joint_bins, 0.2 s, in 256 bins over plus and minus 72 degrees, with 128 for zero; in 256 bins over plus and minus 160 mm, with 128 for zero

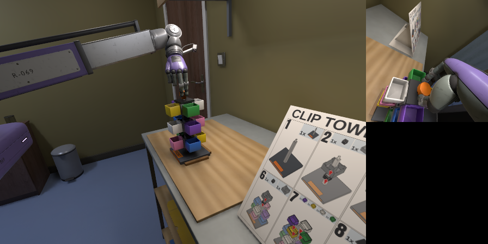R joints -11 99 207 -35 -114 107, 700 16 273, 1 0 -100, -29 -96 0, 26, tips 14 26 122, 24 66 123, 6 67 124, -8 28 66, -17 31 57. Torso joints 702. Base. Camera 451 -602 395, 33 88 -34, 92 -39 -10

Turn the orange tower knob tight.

127 129 103 125 144 104 73 128 126 128 128 129 128 128 129 128 128 128 129 128 128 128 128 128 128 128
